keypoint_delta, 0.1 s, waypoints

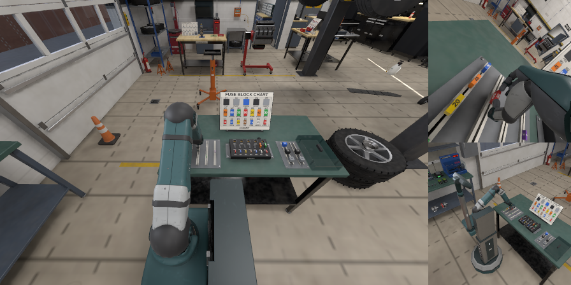R -112 782 691, 0 100 0, 3 0 100, 14, tips 17 26 107, 17 66 108, 7 44 71. Base. Head -90 47. Camera 817, 0 73 69, 100 0 0

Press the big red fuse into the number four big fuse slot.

R495439498500500514499499486t500504499i501493498m500500496 B500500500 E503499
